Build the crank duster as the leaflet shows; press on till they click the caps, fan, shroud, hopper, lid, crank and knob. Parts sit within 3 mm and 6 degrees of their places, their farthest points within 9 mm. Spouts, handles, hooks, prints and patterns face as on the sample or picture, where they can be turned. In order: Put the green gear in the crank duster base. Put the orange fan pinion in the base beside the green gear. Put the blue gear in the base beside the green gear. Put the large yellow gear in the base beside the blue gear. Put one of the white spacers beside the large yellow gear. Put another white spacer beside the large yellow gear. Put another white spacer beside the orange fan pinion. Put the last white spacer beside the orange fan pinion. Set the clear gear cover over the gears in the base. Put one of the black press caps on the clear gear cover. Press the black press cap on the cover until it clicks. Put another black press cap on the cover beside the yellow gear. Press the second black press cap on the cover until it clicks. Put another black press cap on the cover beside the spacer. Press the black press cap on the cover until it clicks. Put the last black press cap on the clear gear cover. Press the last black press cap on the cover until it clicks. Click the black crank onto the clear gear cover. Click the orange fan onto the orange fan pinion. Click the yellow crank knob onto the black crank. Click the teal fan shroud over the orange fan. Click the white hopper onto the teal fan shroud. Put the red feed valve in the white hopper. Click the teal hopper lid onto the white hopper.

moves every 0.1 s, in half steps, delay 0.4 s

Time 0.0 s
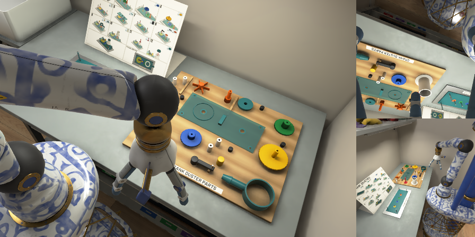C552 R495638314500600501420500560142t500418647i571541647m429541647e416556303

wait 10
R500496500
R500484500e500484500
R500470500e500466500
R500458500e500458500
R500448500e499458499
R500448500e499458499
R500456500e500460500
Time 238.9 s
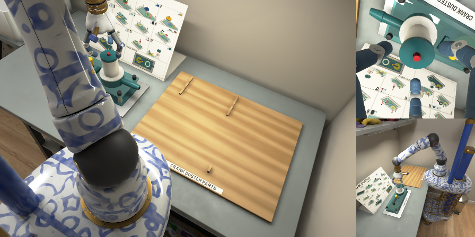C552 R448647431504600504415501553073t500455646i539522646m461522646e442547356

R502500487
hold
hold
hold
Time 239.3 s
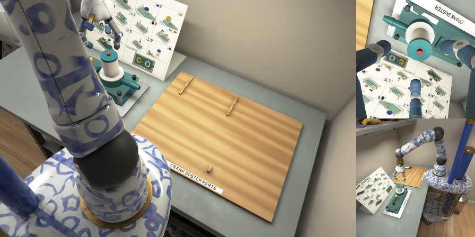C552 R449634424504600505415500553075t500455646i539523646m461523646e447539346

hold
hold
hold
hold
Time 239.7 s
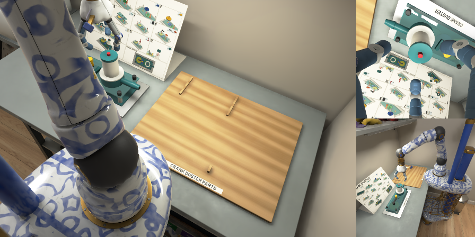C552 R450634422504600505415501553075t500455646i539523646m461523646e446538344

hold
hold
hold
hold
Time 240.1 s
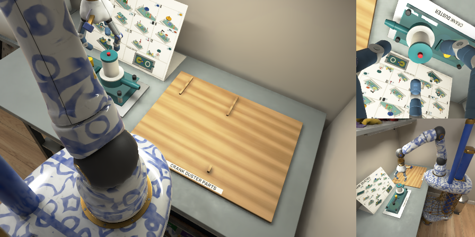C552 R450634422504600505415501553075t500455646i539523646m461523646e446539345

hold
hold
hold
hold
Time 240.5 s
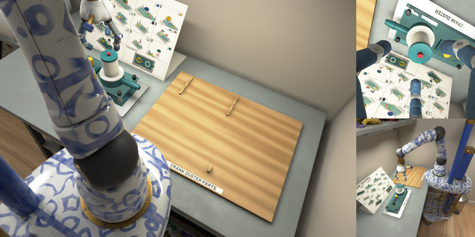C552 R450634422504600505415501553075t500455646i539523646m461523646e446539345

done
